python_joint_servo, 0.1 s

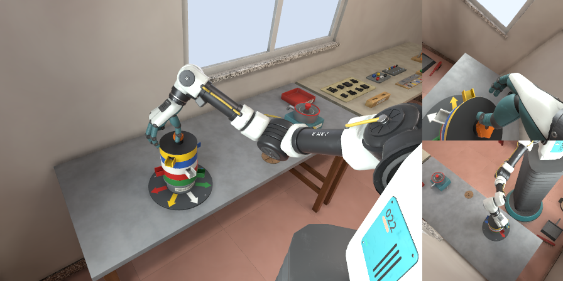R joints 35 39 83 62 -93 -40, 532 -407 244, 0 0 -100, 74 68 0, 50, tips 27 11 124, 23 76 125, 6 76 125, -10 40 66, -21 39 59. Torso joints 435. Base. Camera 254 217 790, 15 -76 -63, -97 -22 3
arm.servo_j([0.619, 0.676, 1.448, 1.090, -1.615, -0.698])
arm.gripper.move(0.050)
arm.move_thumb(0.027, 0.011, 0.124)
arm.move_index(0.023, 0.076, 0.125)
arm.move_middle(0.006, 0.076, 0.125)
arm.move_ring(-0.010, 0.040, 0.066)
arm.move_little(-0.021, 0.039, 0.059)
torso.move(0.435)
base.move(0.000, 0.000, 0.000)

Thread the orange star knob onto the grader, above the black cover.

arm.servo_j([0.672, 0.684, 1.345, 1.088, -1.614, -0.776])
arm.gripper.move(0.042)
arm.move_thumb(0.017, 0.020, 0.124)
arm.move_ring(-0.010, 0.041, 0.065)
base.move(0.000, 0.000, 0.001)
